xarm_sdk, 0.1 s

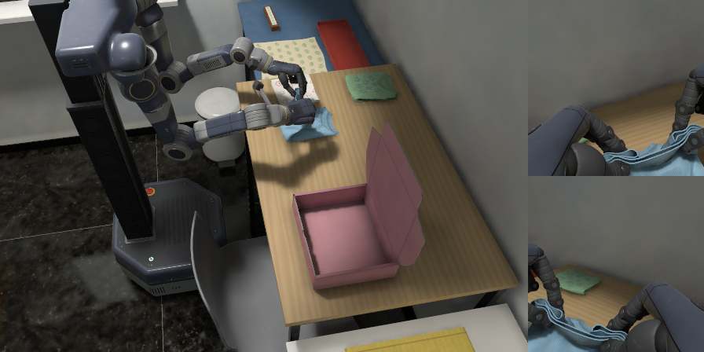R 558 -167 970, 33 47 -82, 93 0 38, 0, tips 16 36 126, 22 50 125, 8 48 126, -10 43 56, -22 42 51. L 559 -73 968, 33 -47 -82, -93 0 -37, 0, tips 16 -38 125, 24 -51 125, 9 -51 127, -10 -43 56, -22 -42 51. Base. Camera 257 -1221 1996, 10 62 -78, 99 -17 -1
right.set_servo_cartesian([557.9, -167.3, 969.7, 155.1, -25.7, 101.5])
right.set_gripper_position(0)
right.move_thumb(16.4, 36.0, 125.7)
right.move_index(21.9, 49.7, 125.5)
right.move_middle(7.7, 47.7, 126.0)
right.move_ring(-9.9, 43.4, 55.9)
right.move_little(-21.7, 41.9, 50.7)
left.set_servo_cartesian([558.7, -73.5, 968.1, -155.4, -25.9, -101.2])
left.set_gripper_position(0)
left.move_thumb(15.9, -38.1, 125.4)
left.move_index(23.8, -51.1, 125.4)
left.move_middle(8.7, -51.2, 127.3)
left.move_ring(-10.0, -43.4, 55.7)
left.move_little(-21.8, -41.7, 50.9)
base.move(0.0, 0.0, 0.0)

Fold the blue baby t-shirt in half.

right.set_servo_cartesian([560.6, -167.3, 968.2, 156.0, -25.8, 101.1])
right.move_thumb(18.0, 62.3, 115.5)
right.move_index(19.9, 37.6, 120.2)
right.move_middle(4.7, 36.6, 120.1)
right.move_ring(-10.2, 43.2, 55.5)
right.move_little(-21.9, 42.5, 50.1)
left.set_servo_cartesian([562.0, -72.9, 966.7, -156.3, -26.1, -100.8])
left.move_thumb(17.7, -63.9, 114.7)
left.move_index(20.9, -40.6, 120.9)
left.move_middle(4.5, -37.1, 119.4)
left.move_ring(-10.4, -43.3, 54.9)
left.move_little(-21.7, -42.1, 50.5)
base.move(-0.1, 0.0, 0.0)
